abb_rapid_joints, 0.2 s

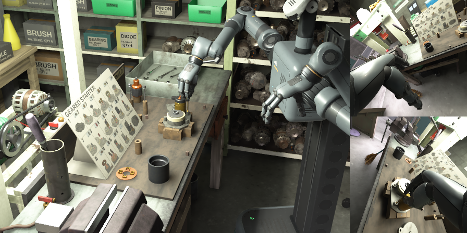R joints 60 96 -60 142 80 -42 23, 477 -150 964, 3 3 -100, 70 71 4, 5, tips 16 37 123, 25 58 125, 6 58 124, -13 41 58. L joints -40 66 101 139 114 -107 23, 248 422 1176, 0 1 -100, -100 0 0, 96, tips 17 13 122, 29 -106 123, 6 -107 125, -18 -107 121. Torso joints 588. Base. Camera 677 1584 1848, -7 -87 -49, -100 8 -1
T_ROB_R: MoveAbsJ [60.3,95.8,-60.3,141.6,80.0,-42.3,23.4], vmax, fine, tool0;
T_ROB_R: g_MoveTo 5.2;
T_ROB_R: Set_thumb [15.9,36.7,123.5];
T_ROB_R: Set_index [24.5,58.5,124.8];
T_ROB_R: Set_middle [5.6,58.4,124.2];
T_ROB_R: Set_ring [-13.4,40.9,57.9];
T_ROB_L: MoveAbsJ [-39.6,65.7,100.7,139.1,113.8,-106.8,23.1], vmax, fine, tool0;
T_ROB_L: g_MoveTo 96.0;
T_ROB_L: Set_thumb [16.9,12.7,122.0];
T_ROB_L: Set_index [29.1,-106.0,123.5];
T_ROB_L: Set_middle [5.6,-106.9,124.6];
T_ROB_L: Set_ring [-18.0,-107.0,121.0];
Set_torso [588.1];
Set_base [0.0,0.0,0.0];

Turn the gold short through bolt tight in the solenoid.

T_ROB_R: MoveAbsJ [59.9,96.0,-60.4,142.5,76.6,-42.5,28.3], vmax, fine, tool0;
T_ROB_R: g_MoveTo 0.0;
T_ROB_R: Set_thumb [17.9,49.2,119.5];
T_ROB_R: Set_index [23.6,51.8,122.9];
T_ROB_R: Set_middle [5.6,53.6,122.2];
T_ROB_R: Set_ring [-13.2,41.1,57.6];
T_ROB_L: MoveAbsJ [-39.5,65.6,100.7,139.1,113.8,-106.8,23.1], vmax, fine, tool0;
